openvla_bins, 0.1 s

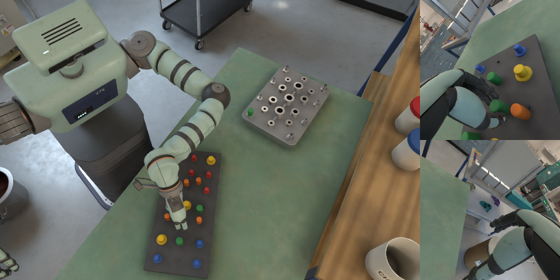R -380 193 548, -1 51 86, 51 74 -44, 81, tips 13 -10 103, 18 89 104, 3 90 105. L -93 232 862, -1 51 86, -46 -77 45, 21, tips 13 -22 105, 20 -56 106, 6 -56 106. Base. Camera 908, 1 -51 -86

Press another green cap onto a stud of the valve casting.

128 128 128 128 128 128 255 128 128 128 128 128 128 128 128 128 128 128 129 128 128 128 40 128 126 128 128 130 128 128 130 128 128 128 128
